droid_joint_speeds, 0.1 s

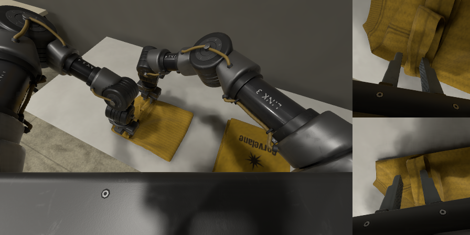R joints 87 -22 -122 49 -49 14 15, 568 152 39, 11 22 -97, -41 -88 -25, 30. L joints 94 17 -128 128 -73 -21 -6, 387 235 40, 11 23 -97, -41 -87 -25, 30. Torso joints 752. Base. Head 0 60. Camera 117 0 631, 50 0 -87, 0 -100 0

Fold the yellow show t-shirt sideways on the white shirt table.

[-0.06, -0.01, 0.04, -0.07, 0.16, -0.09, -0.03, 0.72, 0.00, -0.05, -0.10, -0.04, -0.13, -0.05, 0.08, 0.72, 0.000, 0.000, 0.000, 0.00, 0.00, 0.00]
